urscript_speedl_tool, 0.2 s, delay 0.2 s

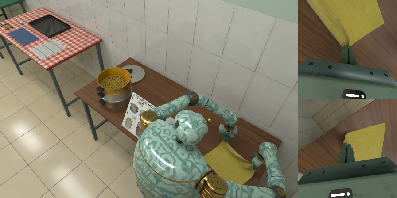R 653 1352 695, -4 100 -2, -85 -4 -52, 2. L 514 1349 902, 2 99 -12, -97 5 25, 2. Base. Camera 1462, -1 72 69, 100 1 0

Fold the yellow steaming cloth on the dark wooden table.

speedl(in_tool([0.008, 0.140, 0.102, -0.05, 0.01, 0.02]), a=5) # right
rq_move(255) # right
speedl(in_tool([0.073, 0.079, 0.101, -0.05, 0.03, 0.02]), a=5) # left
rq_move(246) # left
set_base([0.000, 0.000, 0.00])
